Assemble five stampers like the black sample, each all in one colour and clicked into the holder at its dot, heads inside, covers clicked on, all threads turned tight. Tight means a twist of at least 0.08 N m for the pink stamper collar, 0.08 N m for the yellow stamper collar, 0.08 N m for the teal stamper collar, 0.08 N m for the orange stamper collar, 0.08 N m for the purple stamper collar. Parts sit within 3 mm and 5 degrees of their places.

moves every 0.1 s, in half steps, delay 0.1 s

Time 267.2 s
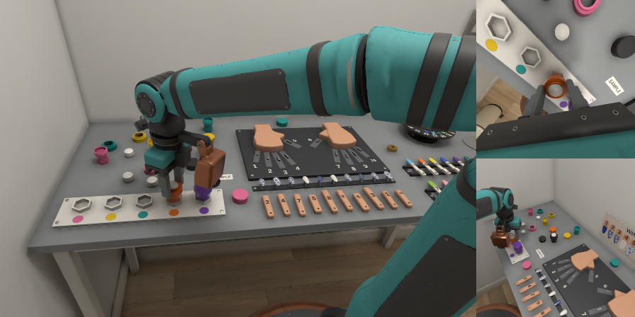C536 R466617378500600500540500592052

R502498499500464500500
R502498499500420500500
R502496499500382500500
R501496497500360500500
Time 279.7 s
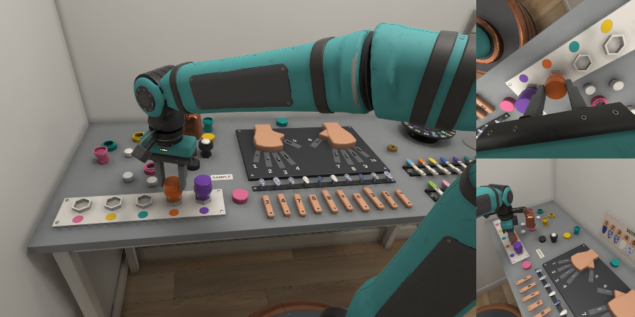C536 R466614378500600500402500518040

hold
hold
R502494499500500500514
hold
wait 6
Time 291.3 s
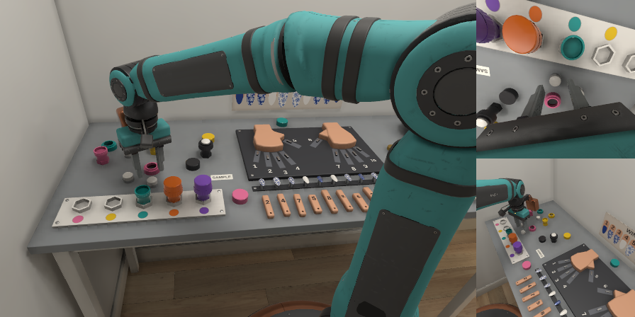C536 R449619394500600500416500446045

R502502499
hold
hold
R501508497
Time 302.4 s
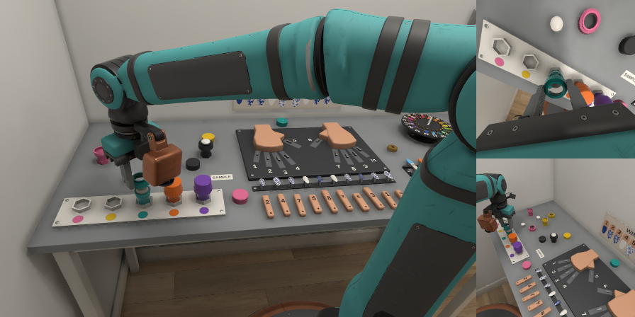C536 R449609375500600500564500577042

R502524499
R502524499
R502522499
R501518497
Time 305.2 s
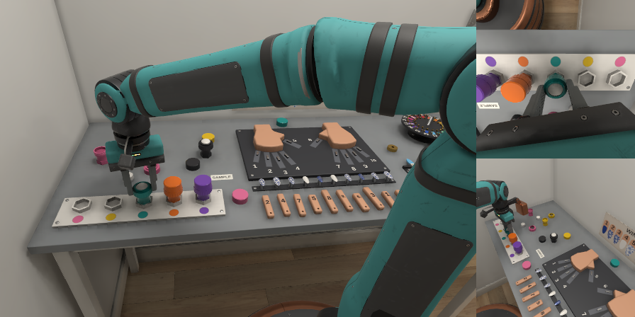C536 R449616375500600500402500483042

R501500497500652500500
R501500497500652500500
R501500497500652500500
R501500497500652500500
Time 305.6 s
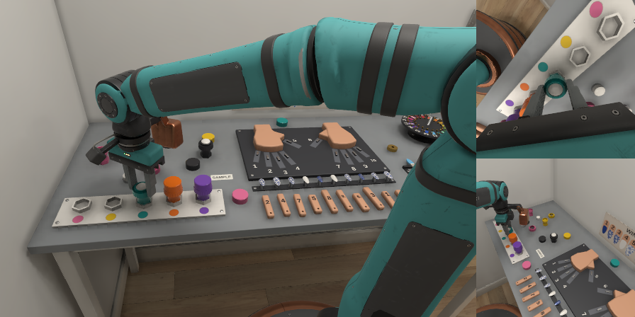C536 R449616375499600500419499559042

R501500497500652500500
R501500497500652500500
R501500497500650500500
R501498497500624500500
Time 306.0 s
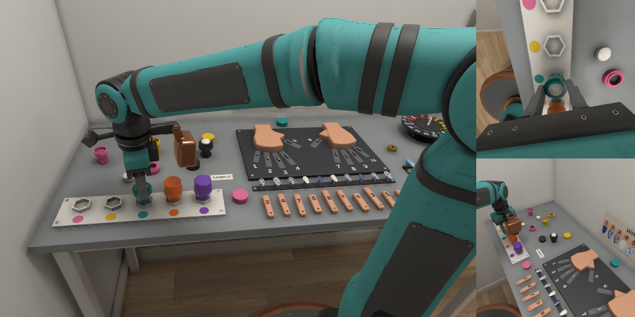C536 R449616375499600500486500599042

R501498497500580500500
hold
hold
hold
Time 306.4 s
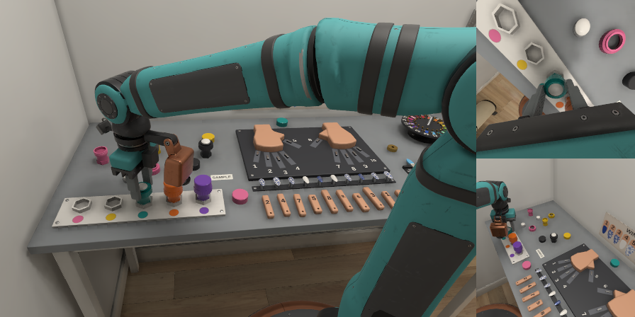C536 R449617375500600500530500596042

hold
R502498499500500500510
R502498499500500500509
hold
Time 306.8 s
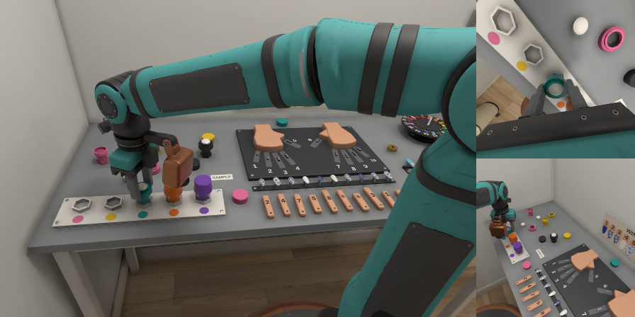C536 R449617375500600500531500595051

hold
hold
R501496497500472500500
R501496497500430500500
R501496497500388500500
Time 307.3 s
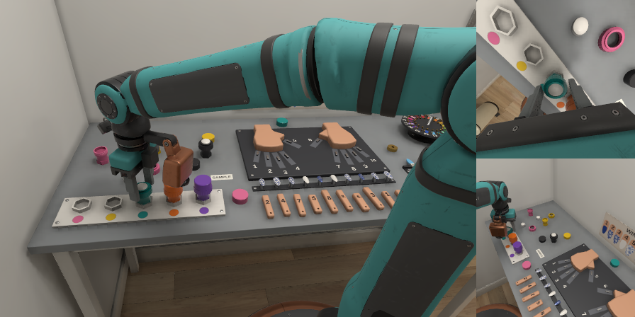C536 R449617375500600500525500597051

R502496499500364500500
R502496499500354500500
R502498499500350500500
R501498497500348500500
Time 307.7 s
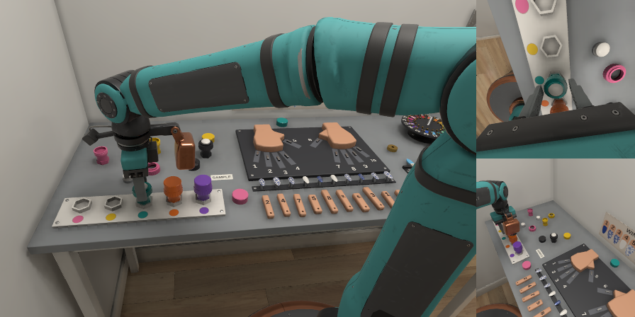C536 R449616375500600500457500590051

R501498497500348500500
R502496499501348502500
R502496499501348502500
R503496498501350502500
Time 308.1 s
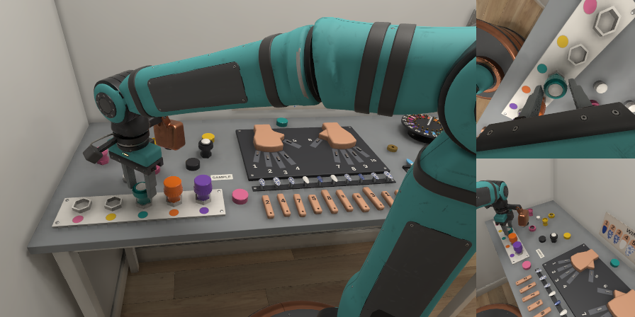C536 R449616375500600500409500540051

R503498498501350502500
R502498499501350502500
R502498499500348500500
R501496497500348500500
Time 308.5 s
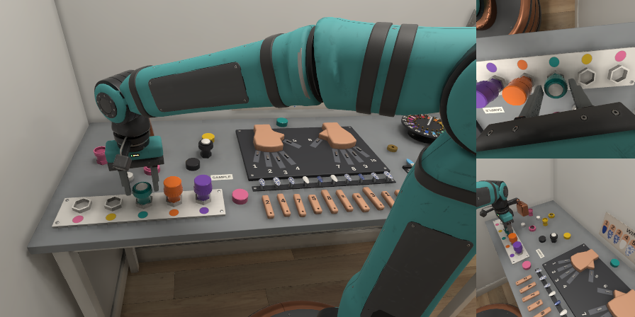C536 R449616375500600500412500453051

R501496497500348500500
R501496497500348500500
R502498499500348500500
R502498499500350500500
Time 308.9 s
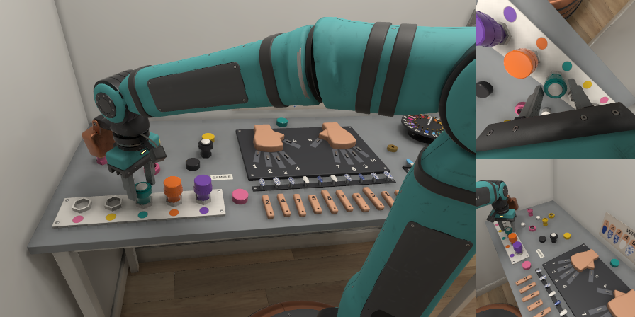C536 R449616375500600500473500404051

R502498499500382500500
R502498499498426501487
hold
hold
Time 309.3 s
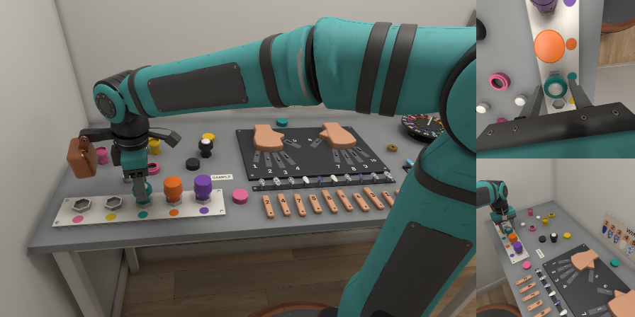C536 R449616375500600500532500405042

R502498499500496500500
R502498499500500500500
R502498499500532500500
R502498499500576500500
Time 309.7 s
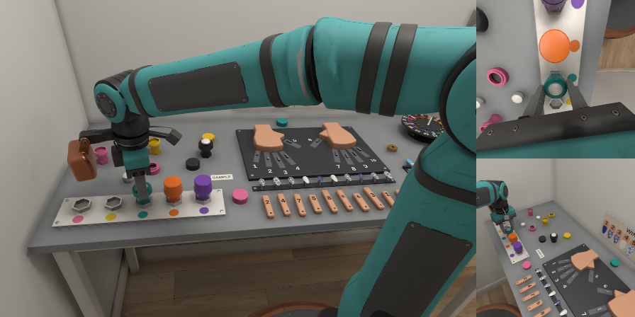C536 R449616375500600500535500406042

R502498499500616500500
R502498499500638500500
R502498499500646500500
R502498499502650499500
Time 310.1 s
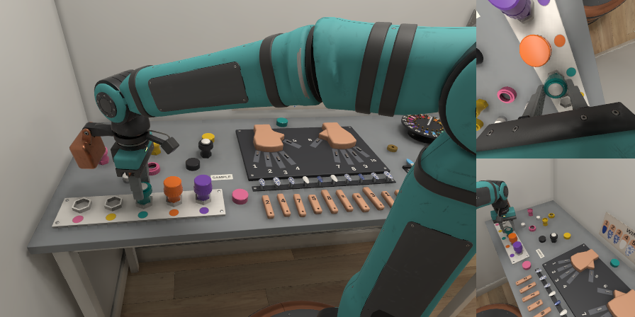C536 R449616375500600500478500402042

R502498499502650499500
R501498497502652499500
R501498497502652499500
R501498497502652499500
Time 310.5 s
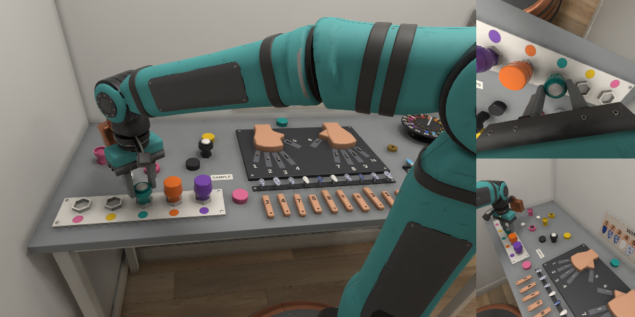C536 R449616375500600500414500448042

R502498499500650500500
R502498499500650500500
R502498499500650500500
R502498499500652500500
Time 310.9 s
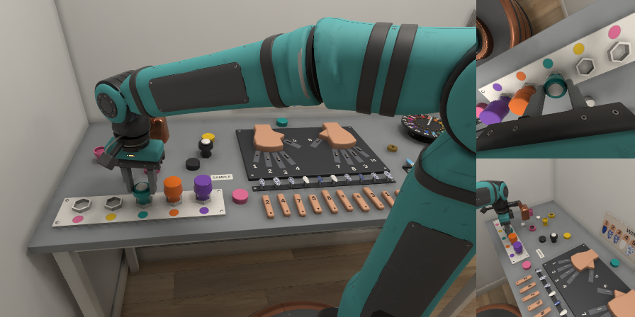C536 R449617375500600500401500516042

R501498497500652500500
R501498497500652500500
R501498497500652500500
R501498497500652500500
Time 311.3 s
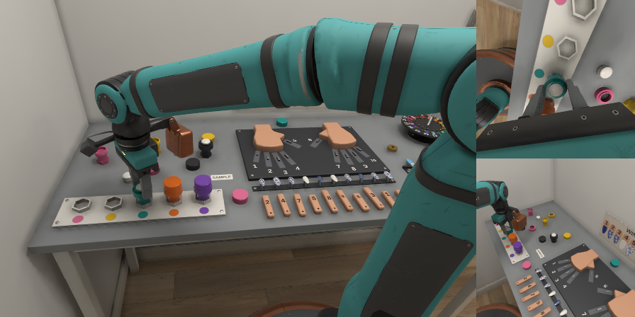C536 R449617375500600500452499588042

R501498497500648500500
R501498497500614500500
R502498499498570501500
R502498499498532501500
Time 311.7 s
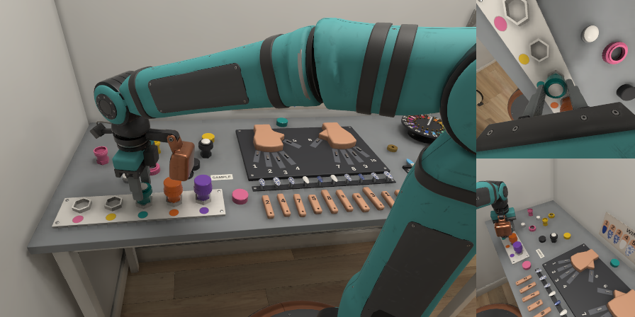C536 R449617375500600501522499597042

hold
R501498497500504500500
hold
hold
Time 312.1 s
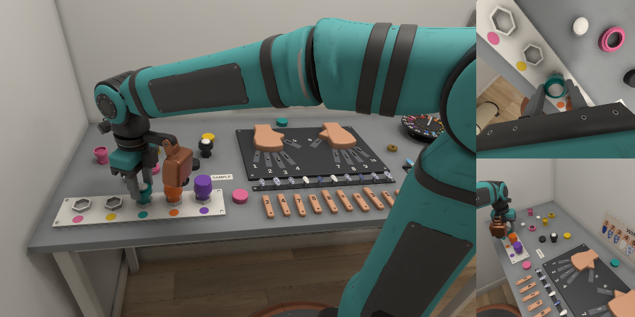C536 R449617375500600500531500595042

hold
R501498497500500500510
R502498499500500500508
R502498499500498500500
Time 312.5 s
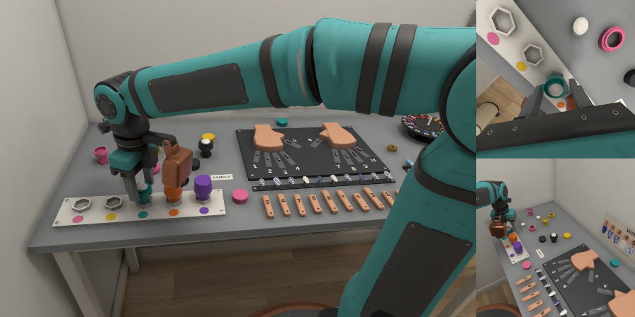C536 R449617375500600500531500595052

R502496499500464500500
R502496499500420500500
R502496499500380500500
R503498498500360500500
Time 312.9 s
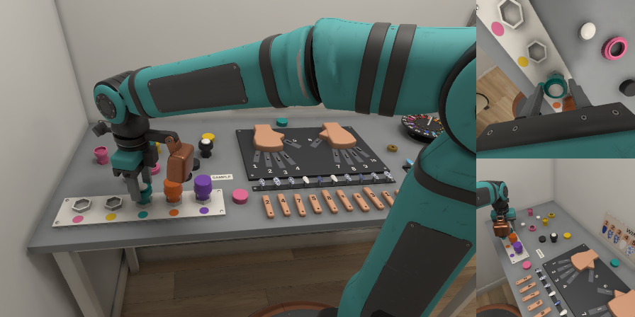C536 R449617375500600500500500600050

R502498496500352500500
R502498496500350500500
R501496497500350500500
R502496499500350500500
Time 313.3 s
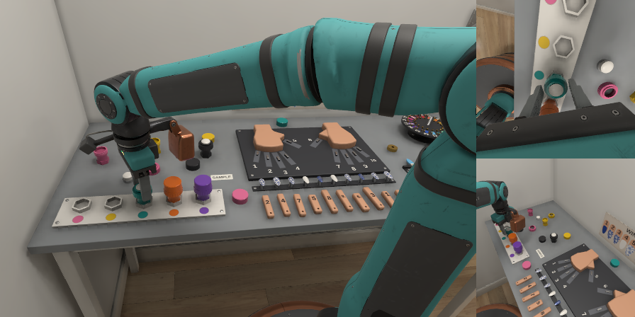C536 R449617375500600500429500570050

R502496499500348500500
R502498499500348500500
R502498499501348502500
R501498497501348502500
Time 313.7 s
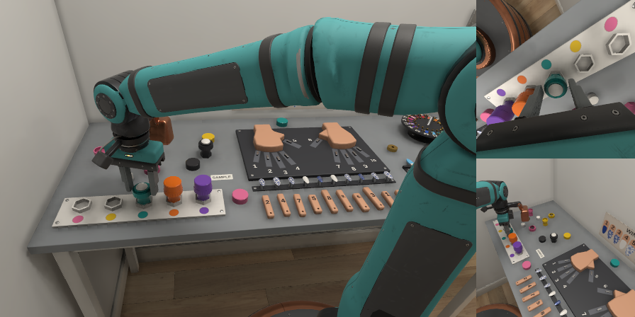C536 R449617375501600500400501507050

R502498499500348500500
R502496499500348500500
R502496499500350500500
R502496499498350501500
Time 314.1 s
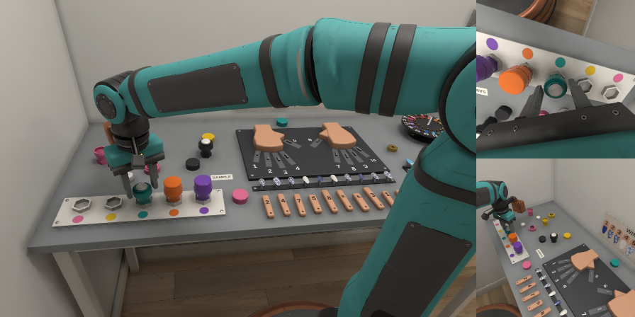C536 R449617375500600500433501426050

R502498496498356501500
R501498497500394500500
R501498497500436500488
hold
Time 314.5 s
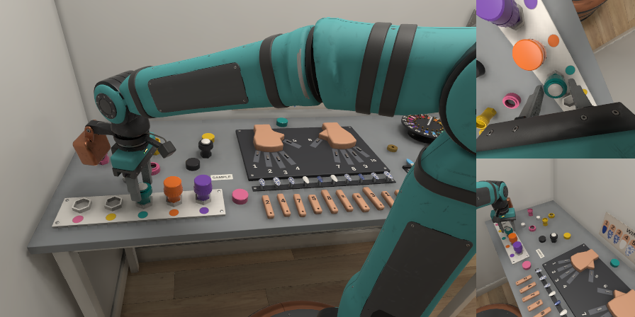C536 R449617375500600500490500401049

hold
hold
R502498499500508500500
R502498499500546500500
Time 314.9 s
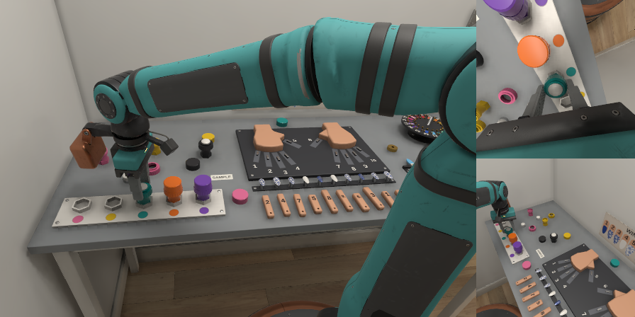C536 R449617375500600500493500400042

R502498499500588500500
R502498499500624500500
R502498499501642502500
R502498499501648502500
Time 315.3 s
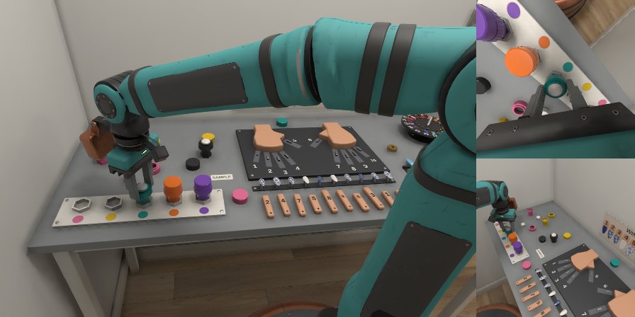C536 R449617375500600500443500418042

R502498499501650502500
R502498499500650500500
R502498499500650500500
R502498499500650500500
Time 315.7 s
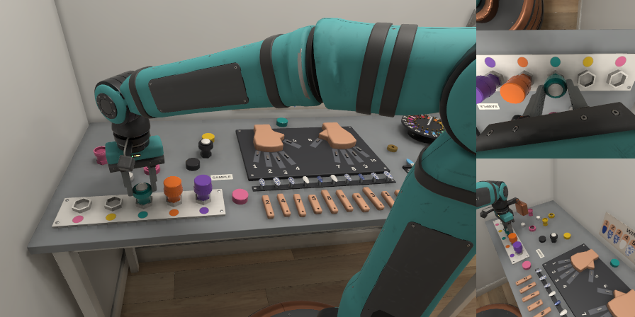C536 R449617375500600500401500483042

R502498499500650500500
R502498499500650500500
R502498499500652500500
R502498499499652498500
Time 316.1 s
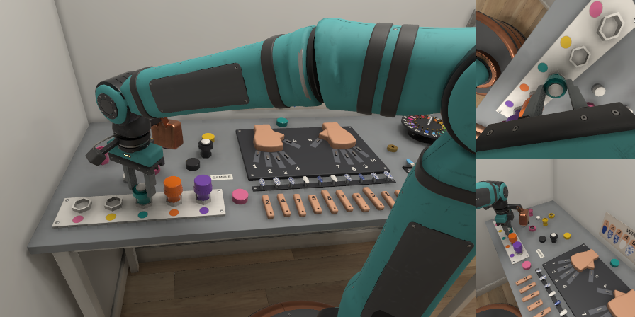C536 R449617375499600500419499559042

R502498499499652498500
R502498499499650498500
R501498497499642498500
R501498497500606500500
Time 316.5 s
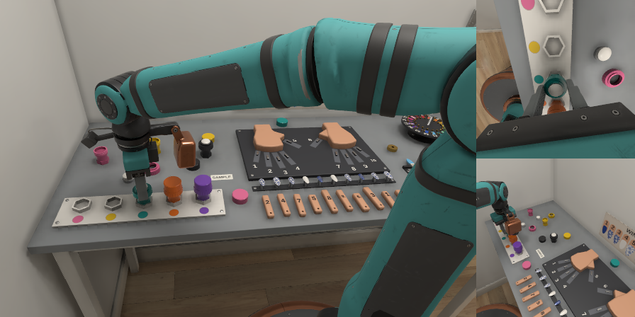C536 R449617375500600501486499599042

R501498497500564500500
hold
hold
hold
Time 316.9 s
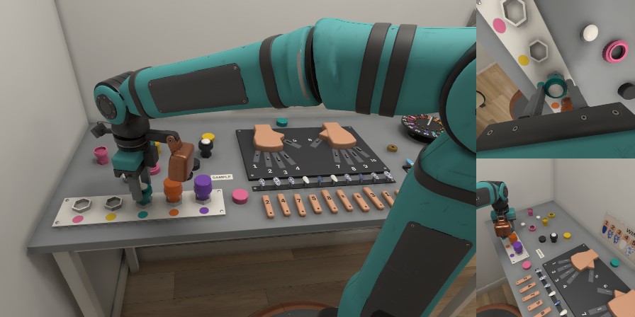C536 R449617375500600500513500599042

hold
R503498498500520500500
R503498498500536500500
R503498498500536500500
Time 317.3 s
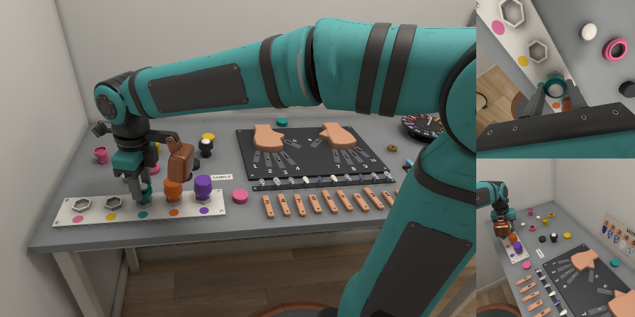C536 R449617375500600500520499598042

hold
hold
hold
hold
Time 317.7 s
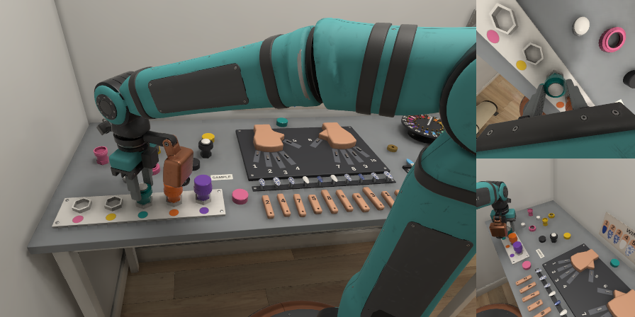C536 R449617375500600500529500596041

hold
R499498498500504500516
hold
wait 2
R503482498
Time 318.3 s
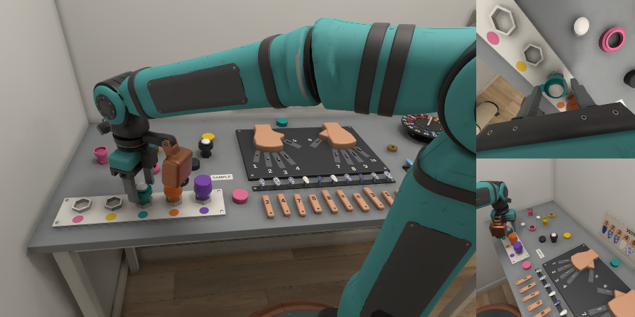C536 R449617375501600500531500595057

R504456500501498502500
R514422510499482503500
R531390530499456503500
R553380557499428503500
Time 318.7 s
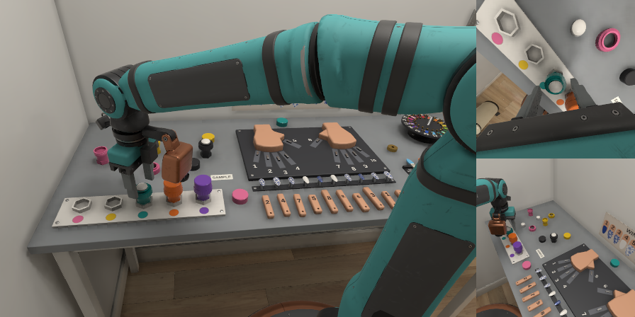C536 R450610376500600500527500596057

R575388580499406503500
R590408597500394504500
R598432606500388504500
R601452606500386504500
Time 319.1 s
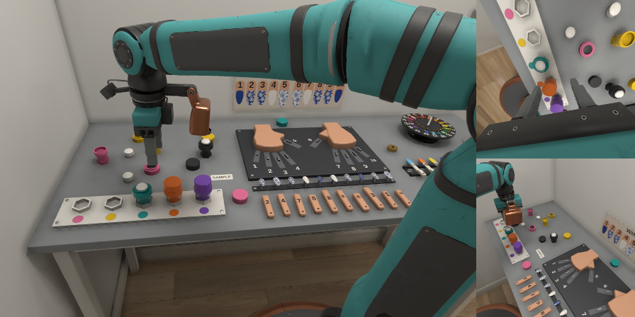C536 R460594388498600499479501598057

R600470605499384503500
R599482603499384503500
R598492601499382503500
R598496601499380503500
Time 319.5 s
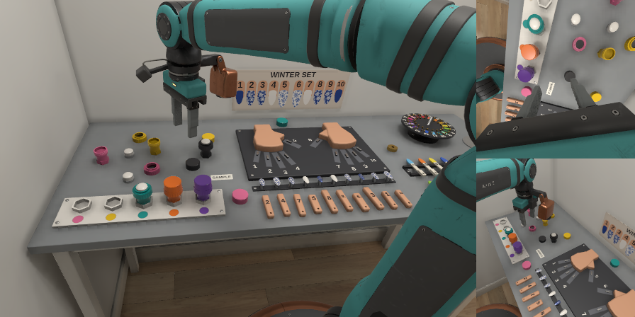C536 R473589403497600497432500573057

R598498601498378501500
R598500601498376501500
R598500601497374499500
R598500601497374499500
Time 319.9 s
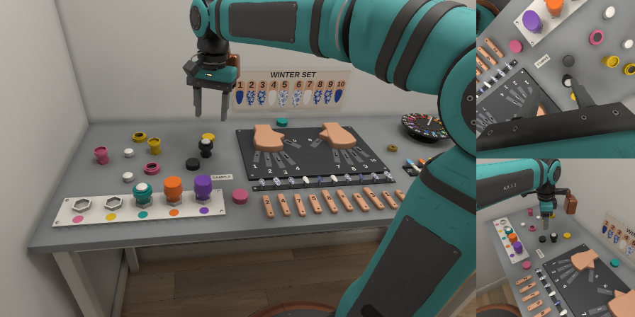C536 R489589420499600493400500509057

R601500602496372498500
R602498604496370498500
R604498607498368497500
R605498609498368497500
